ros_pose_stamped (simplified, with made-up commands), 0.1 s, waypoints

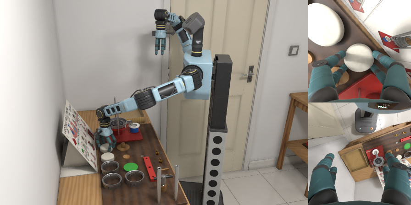R 281 -131 526, 0 0 -100, 0 100 0, 112, tips 19 -66 131, 19 66 131, -19 66 131, -19 -66 131. L 549 275 41, 0 0 -100, 91 -42 0, 58, tips 19 35 131, 19 -38 131, -19 -37 131, -19 34 131. Base. Camera 87 1698 967, 11 -91 -40, -99 -13 1
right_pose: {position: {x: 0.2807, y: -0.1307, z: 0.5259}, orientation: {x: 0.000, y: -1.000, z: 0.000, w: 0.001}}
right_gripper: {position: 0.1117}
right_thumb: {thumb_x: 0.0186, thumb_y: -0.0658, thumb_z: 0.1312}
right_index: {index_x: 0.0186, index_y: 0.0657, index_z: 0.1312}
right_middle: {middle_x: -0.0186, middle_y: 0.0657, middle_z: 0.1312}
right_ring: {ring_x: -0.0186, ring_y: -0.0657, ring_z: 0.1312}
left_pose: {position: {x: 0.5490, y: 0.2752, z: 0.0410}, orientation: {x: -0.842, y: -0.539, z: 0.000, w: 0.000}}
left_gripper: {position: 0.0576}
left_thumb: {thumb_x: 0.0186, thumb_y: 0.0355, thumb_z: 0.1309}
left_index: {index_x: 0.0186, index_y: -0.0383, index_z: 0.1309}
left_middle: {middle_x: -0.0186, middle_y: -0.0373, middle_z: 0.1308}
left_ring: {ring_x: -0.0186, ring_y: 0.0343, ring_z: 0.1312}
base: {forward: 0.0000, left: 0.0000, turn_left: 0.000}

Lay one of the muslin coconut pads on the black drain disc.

right_pose: {position: {x: 0.2803, y: -0.1303, z: 0.5257}, orientation: {x: 0.000, y: -1.000, z: 0.000, w: 0.000}}
left_pose: {position: {x: 0.5490, y: 0.2752, z: 0.0610}, orientation: {x: -0.843, y: -0.538, z: 0.000, w: 0.000}}
left_gripper: {position: 0.0391}
left_thumb: {thumb_x: 0.0186, thumb_y: 0.0257, thumb_z: 0.1301}
left_index: {index_x: 0.0186, index_y: -0.0244, index_z: 0.1297}
left_middle: {middle_x: -0.0186, middle_y: -0.0234, middle_z: 0.1298}
left_ring: {ring_x: -0.0186, ring_y: 0.0212, ring_z: 0.1295}
base: {forward: -0.0002, left: 0.0002, turn_left: 0.000}
